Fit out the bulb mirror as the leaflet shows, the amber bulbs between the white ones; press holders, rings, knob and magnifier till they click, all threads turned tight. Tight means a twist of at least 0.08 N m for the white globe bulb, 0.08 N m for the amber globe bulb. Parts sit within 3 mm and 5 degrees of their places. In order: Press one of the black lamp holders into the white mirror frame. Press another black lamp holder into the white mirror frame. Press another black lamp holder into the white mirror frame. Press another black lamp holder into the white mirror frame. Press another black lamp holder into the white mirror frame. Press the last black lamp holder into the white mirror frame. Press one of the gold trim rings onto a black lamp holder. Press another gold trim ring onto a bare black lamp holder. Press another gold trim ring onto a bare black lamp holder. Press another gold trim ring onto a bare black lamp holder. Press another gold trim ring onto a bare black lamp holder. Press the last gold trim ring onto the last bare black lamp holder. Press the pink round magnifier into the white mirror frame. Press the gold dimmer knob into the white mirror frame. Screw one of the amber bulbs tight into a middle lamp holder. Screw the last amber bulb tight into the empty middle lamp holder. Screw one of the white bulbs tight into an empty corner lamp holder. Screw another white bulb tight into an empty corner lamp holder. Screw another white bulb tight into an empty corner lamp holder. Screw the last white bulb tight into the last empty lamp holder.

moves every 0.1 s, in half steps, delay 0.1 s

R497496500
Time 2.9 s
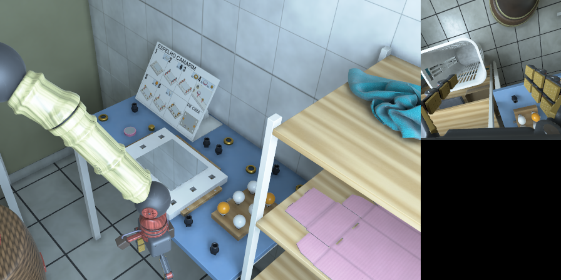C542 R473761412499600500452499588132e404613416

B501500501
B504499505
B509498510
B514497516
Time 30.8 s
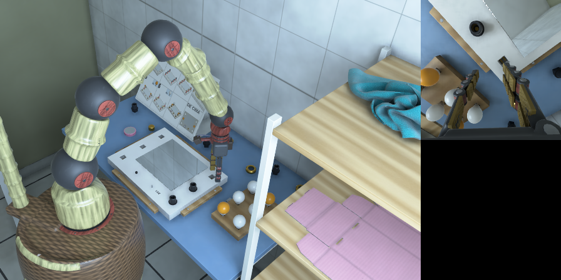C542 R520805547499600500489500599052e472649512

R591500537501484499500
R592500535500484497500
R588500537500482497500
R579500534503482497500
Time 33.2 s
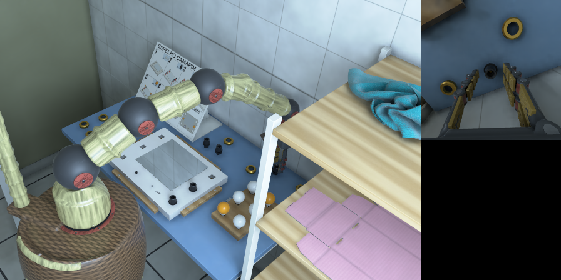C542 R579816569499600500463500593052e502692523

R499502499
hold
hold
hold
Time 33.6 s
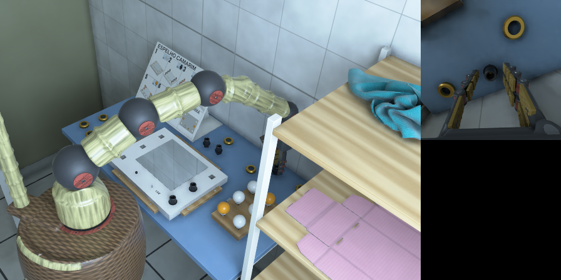C542 R580818569500600500463500593052e502692523

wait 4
R496494499500500500464
hold
R497496497
hold
hold
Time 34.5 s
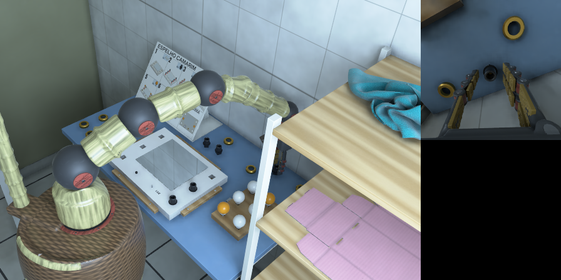C542 R579817569500600500463500593052e502692523

hold
hold
hold
hold
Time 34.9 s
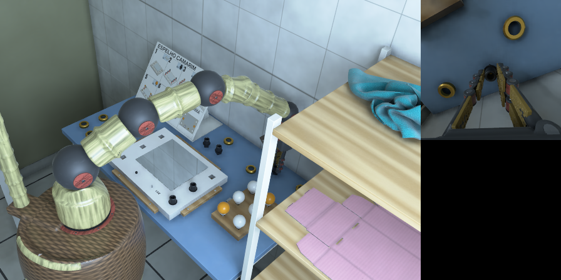C542 R579817569500600500463500593024e502692523

hold
R496496499500500500492
hold
R493486499500504500500
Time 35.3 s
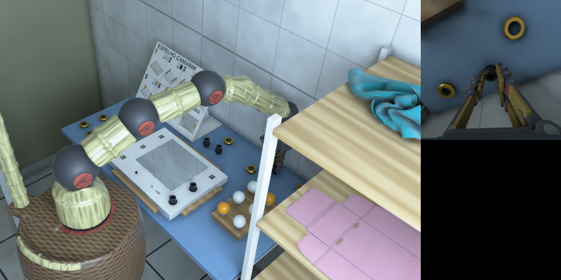C542 R579817569500600500463500593023e502692523

R486470495500512500500
R466458490501518499500
R434458483500520500500
R413462477500520500500
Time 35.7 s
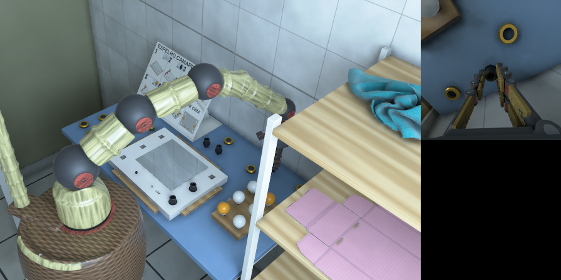C542 R574812568500600501472500596023e500685522

R403468476500520500500
R400474476500520503500
R401480475499520504500
R401484475500520503500
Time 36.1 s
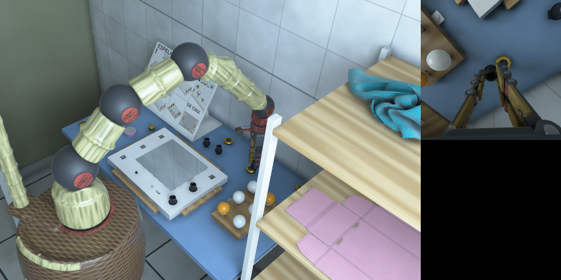C542 R551806562501600501489499599023e486664519

R398484475499520501500
R398486475499520501500
R398488475499520501500
R401496475500520503500
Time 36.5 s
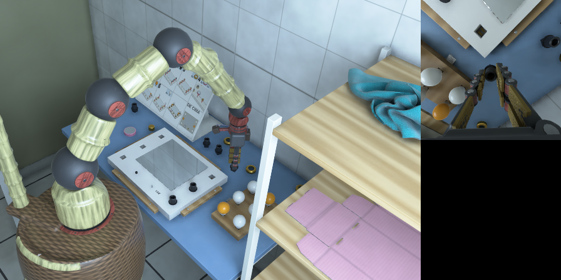C542 R532804558501600500502500600023e478655517

R408502476500520503500
R427510482500520503500
R454516488499520501500
R478516494500514500500
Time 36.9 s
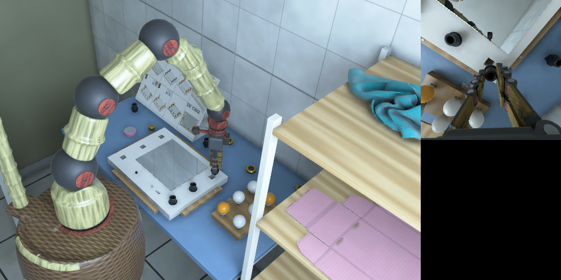C542 R515805554500600500517500598023e469649516

R491508498500508500500
R497498497501502501500
Re509500511
hold
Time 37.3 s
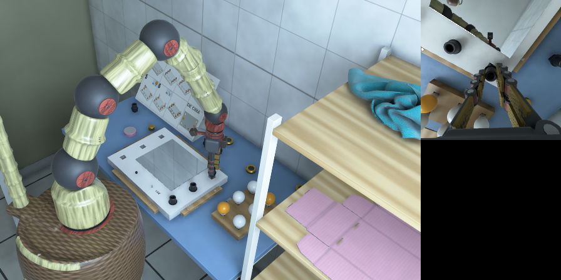C542 R513807553500600500522500597023e469650516

hold
R497498500
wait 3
R497498500
hold
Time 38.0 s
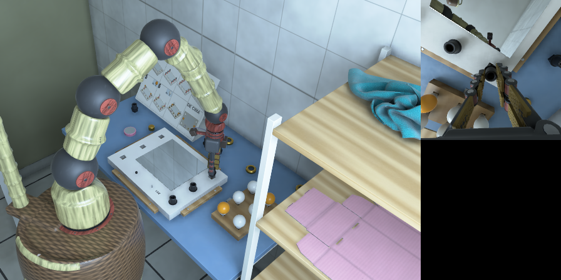C542 R513807554500600500522500598023e470650517

hold
hold
R497498497
R496502499
R496504499
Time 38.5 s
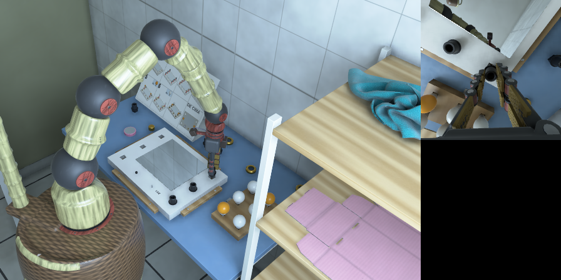C542 R513808554500600500522500598023e470650517

R497504500
R499504499
R499504499
R499504499
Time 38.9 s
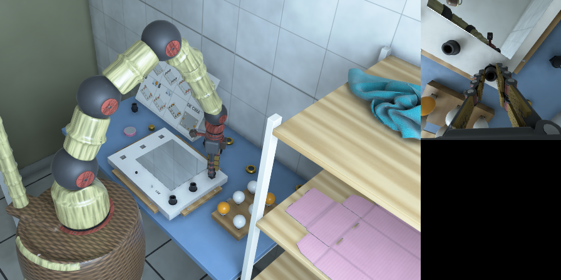C542 R513809554500600500522500598023e470651518

R497502500
hold
R496500499
hold
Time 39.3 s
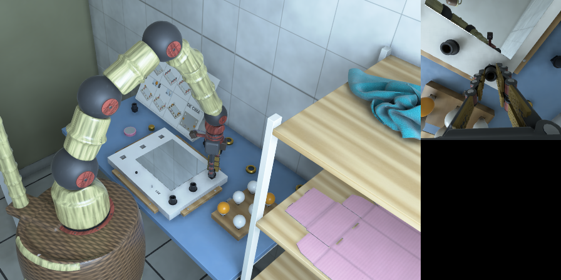C542 R513810554500600500522500598023e471652518

hold
R496502499
R496506499
R496510499
R496512499
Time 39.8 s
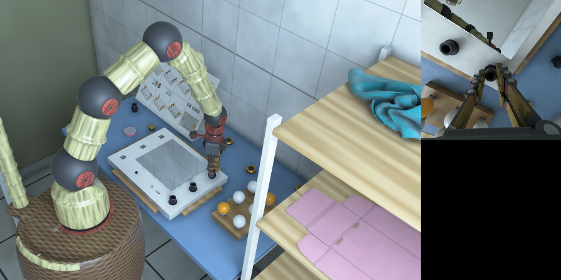C542 R513811554500600500522500598023e471652518

R496510499
R496510499500500500500
R496510499
R496512499
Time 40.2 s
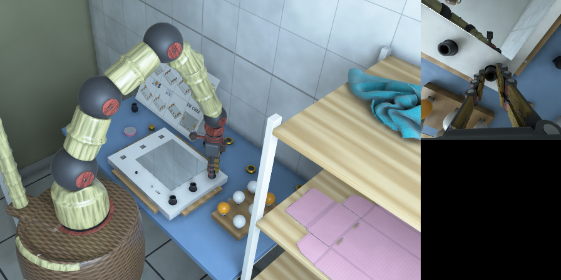C542 R513813554500600500522500598023e472653519

hold
hold
R496502499
R496500499
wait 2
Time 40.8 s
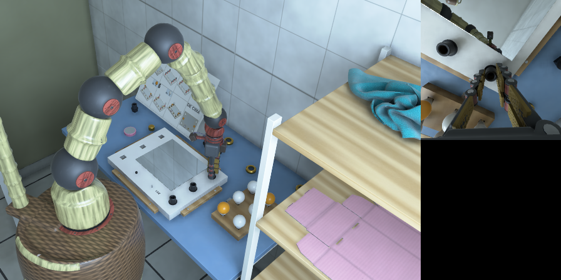C542 R513813554500600500522500598023e472654519

R499496499
hold
hold
hold
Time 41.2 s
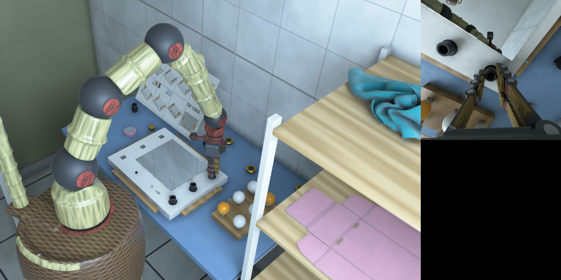C542 R513813554500600500522500598023e472654519

R497496500500500500515
hold
hold
hold
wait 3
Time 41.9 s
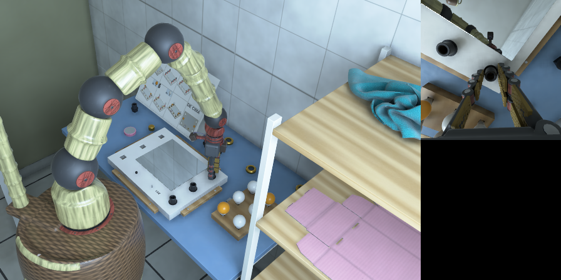C542 R513813554500600500522500598035e472654519

hold
hold
hold
R497480497500498500514
R499464499500496500500
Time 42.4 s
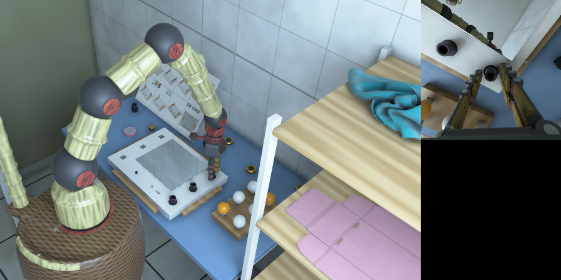C542 R513813554500600500522500598038e472654519

R514460499501496499500
R527470500500496500500
R536484503500496500500
R533496503500496500500
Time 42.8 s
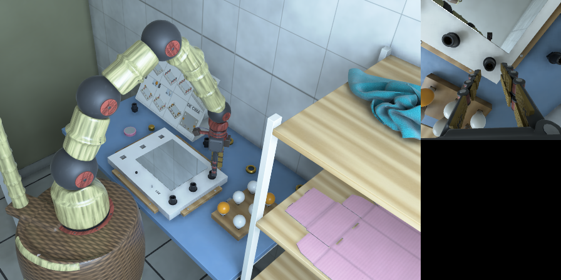C542 R517806554500600500519500598046e471650516

R518498501
R504496498499498499500
hold
hold
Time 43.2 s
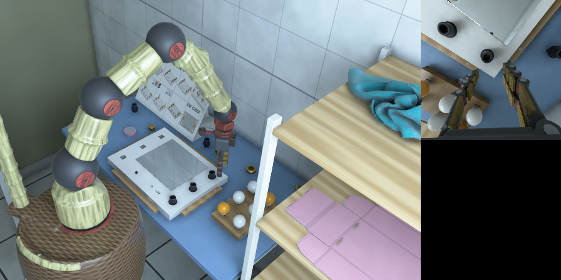C542 R521806554500600500517500599052e473651516

R497490524
R497486551
R497490578
R493498597
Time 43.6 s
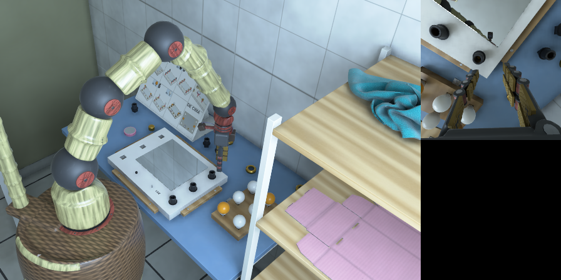C542 R521805562500600500517500599052e472652519

R495504606
R495508606
R496516599503500500500
R497522589
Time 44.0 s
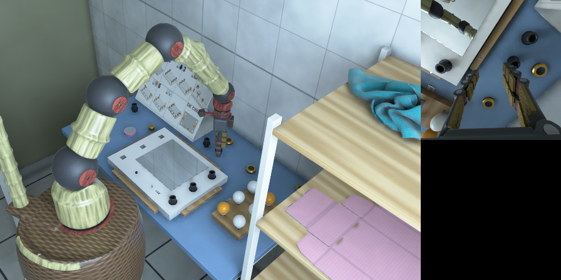C542 R521807585500600499517501599052e471660531

R496532561
R496534534
R498534509
R499526499
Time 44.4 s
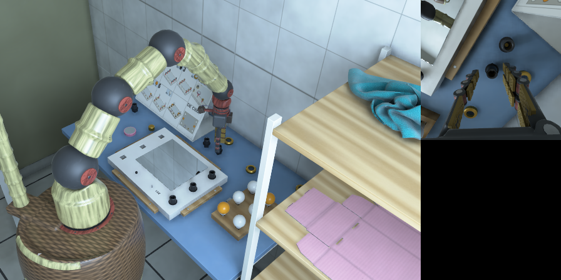C542 R521814597500600499517501599052e472669540

R498516496
hold
hold
hold
hold
